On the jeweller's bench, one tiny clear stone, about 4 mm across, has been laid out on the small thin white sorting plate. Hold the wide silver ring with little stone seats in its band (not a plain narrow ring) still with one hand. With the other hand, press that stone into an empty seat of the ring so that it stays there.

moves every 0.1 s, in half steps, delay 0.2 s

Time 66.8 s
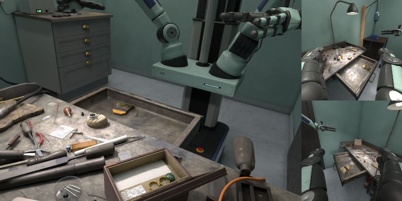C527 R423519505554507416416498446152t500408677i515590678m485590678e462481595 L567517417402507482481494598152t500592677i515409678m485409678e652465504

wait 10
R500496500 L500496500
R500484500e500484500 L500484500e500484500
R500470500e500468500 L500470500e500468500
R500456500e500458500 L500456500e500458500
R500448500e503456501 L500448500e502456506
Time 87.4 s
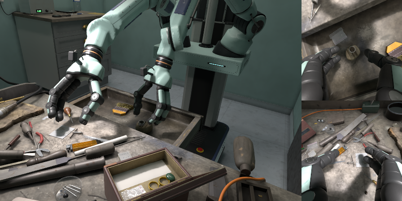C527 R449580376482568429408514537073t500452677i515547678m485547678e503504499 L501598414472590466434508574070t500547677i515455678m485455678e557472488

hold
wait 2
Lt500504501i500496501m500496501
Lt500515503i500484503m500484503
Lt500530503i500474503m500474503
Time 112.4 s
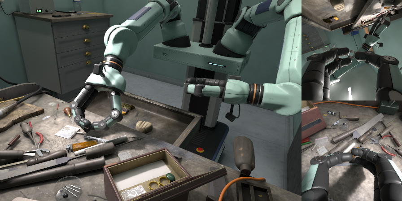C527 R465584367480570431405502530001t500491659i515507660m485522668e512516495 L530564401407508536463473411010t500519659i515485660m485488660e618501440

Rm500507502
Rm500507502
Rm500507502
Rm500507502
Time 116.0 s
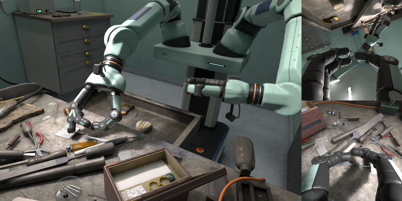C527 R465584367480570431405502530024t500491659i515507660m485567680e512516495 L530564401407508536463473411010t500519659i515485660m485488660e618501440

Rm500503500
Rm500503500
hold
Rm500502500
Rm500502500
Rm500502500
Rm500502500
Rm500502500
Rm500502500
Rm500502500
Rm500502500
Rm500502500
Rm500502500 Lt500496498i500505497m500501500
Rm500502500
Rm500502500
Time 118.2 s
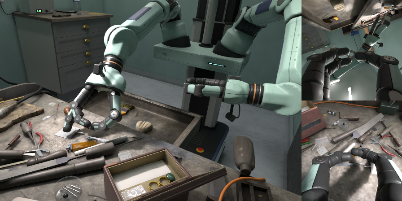C527 R465584367480570431405502530030t500491659i515507660m485580680e512516495 L530564401407508536463473411010t500519658i515485660m485488660e618501440

Rm500503500
hold
R500502500m500503500
R500504500m500503499
R498506501m500504499
R497508499
R499508498
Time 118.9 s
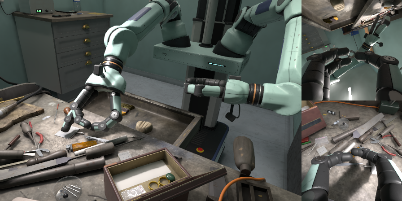C527 R465585367480570431405502530033t500491659i515507660m485585679e512517495 L530564401407508536463473411010t500519658i515485660m485488660e618501440

R499510498m500502500
R500506500500498500500m500502500
R500506500m500503499
Rm500503499
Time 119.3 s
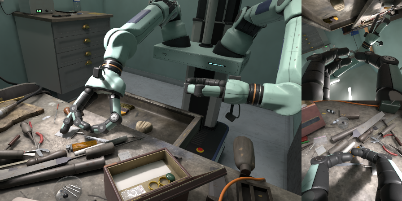C527 R464587367480570431404502529034t500491659i515507660m485588679e511519495 L530564401407508536463473411010t500519658i515485660m485488660e618501440

hold
hold
R499502503
R500504504
hold
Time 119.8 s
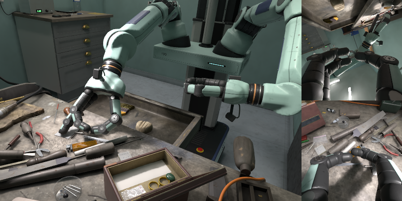C527 R464588367481570431404502529035t500491659i515507660m485591678e511519495 L530564401407508536463473411010t500519658i515485660m485488660e618501440

hold
hold
R498500501
hold
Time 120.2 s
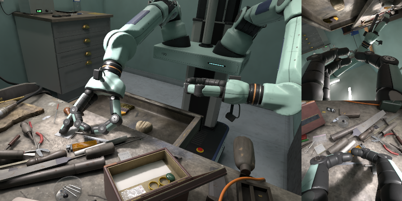C527 R464588367481570431404502529035t500491659i515507660m485591678e511518495 L530564401407508536463473411010t500519658i515485660m485488660e618501440

hold
R500502500
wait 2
Rm500499500
hold
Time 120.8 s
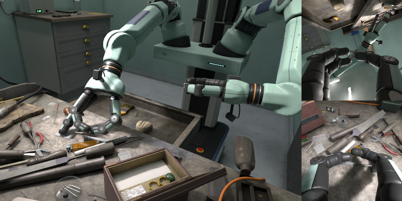C527 R464588367480570431404502529035t500491659i515507660m485591678e511518495 L530564401407508536463473411010t500519658i515485660m485488660e618501440

hold
R500502500m500499501
Rm500498501
Rm500497502
hold
Rm500498501
hold
Rm500500499
R500504500500500500500m500502499
R502508499501500504500m500502498
R502510499503500507500m500502499
R502510499503500507500
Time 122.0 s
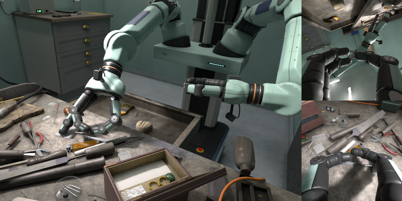C527 R464589367479570431404500529036t500491659i515507660m485592677e512519495 L530564401407508536463473411010t500519658i515485660m485488660e618501440

R502508499502502506500m500498501
R502506499502502506500m500497502
R500506500502500506500m500497502
Lt500497499i500505498m500502499
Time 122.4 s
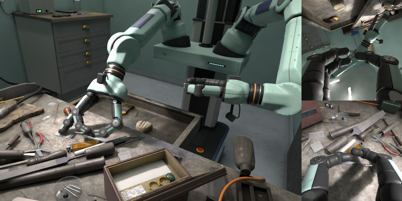C527 R465590367475570433405494529036t500491659i515507660m485593677e514522494 L530564401407508536463473411010t500519658i515485660m485488660e618501440

Rm500496502
Rm500495502
hold
Rm500497501
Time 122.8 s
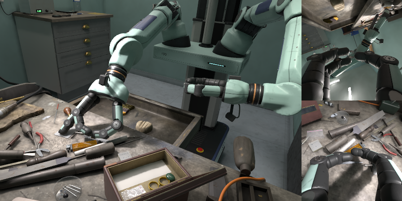C527 R465591367474570433405492529036t500491659i515507660m485591678e514522494 L530564401407508536463473411010t500519659i515485660m485488660e618501440

Rm500498500
Rm500499500
R502500499
R504500500
R507500502
R509500501m500498501
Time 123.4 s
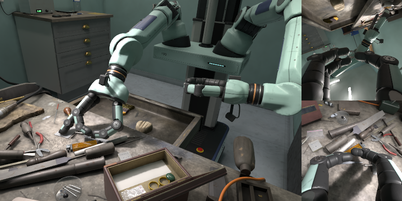C527 R465591367474570433405492529036t500491658i515507660m485591678e515522494 L530564401407508536463473411010t500519659i515485660m485488660e618501440

R509500501m500497502
R510502503m500496502
R510502503
R511502502
